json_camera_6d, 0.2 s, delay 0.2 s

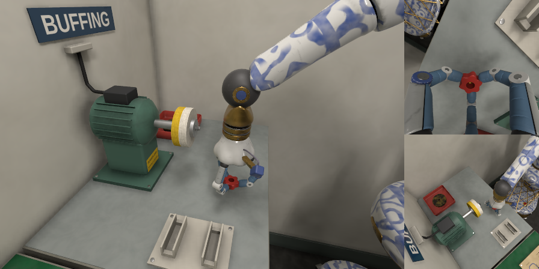R 70 127 560, -2 86 52, -99 -9 10, 32, tips 0 -25 132, 19 11 132, -21 12 132. Base. Camera 427, 0 -86 -51
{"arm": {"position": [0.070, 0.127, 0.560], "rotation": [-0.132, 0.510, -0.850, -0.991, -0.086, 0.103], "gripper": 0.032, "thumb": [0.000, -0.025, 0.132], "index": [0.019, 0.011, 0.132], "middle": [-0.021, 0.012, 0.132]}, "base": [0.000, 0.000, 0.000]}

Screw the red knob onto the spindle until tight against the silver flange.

{"arm": {"position": [0.063, 0.095, 0.551], "rotation": [0.380, 0.594, -0.709, -0.888, 0.019, -0.460], "gripper": 0.017, "thumb": [0.000, -0.008, 0.121], "index": [-0.005, -0.004, 0.112], "middle": [0.004, -0.002, 0.113]}, "base": [0.000, 0.000, 0.000]}
